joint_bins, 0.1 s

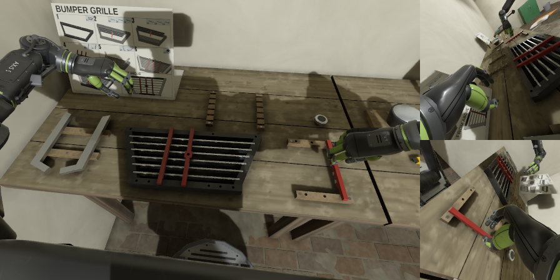R joints 94 81 -111 103 124 -53 -90, 403 -334 59, 21 0 -98, -1 100 0, 25, tips 15 27 124, 24 66 125, 6 67 125, -10 40 67, -22 39 60. L joints 69 50 -64 44 -44 88 88, 547 338 118, 6 -42 -91, -15 89 -42, 39, tips 15 -20 124, 24 -74 125, 7 -74 125, -10 -40 66, -22 -39 59. Torso joints 447. Base. Head 6 55. Camera 95 8 545, 57 6 -82, 11 -99 0

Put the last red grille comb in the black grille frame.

125 128 127 128 128 131 127 66 128 128 128 128 128 128 128 128 128 128 128 128 128 128 128 128 128 128 128 128 128 128 103 128 128 128 128 128 128 128 128 128 128 128 128 128 128 128 128 128 128 128 128 128
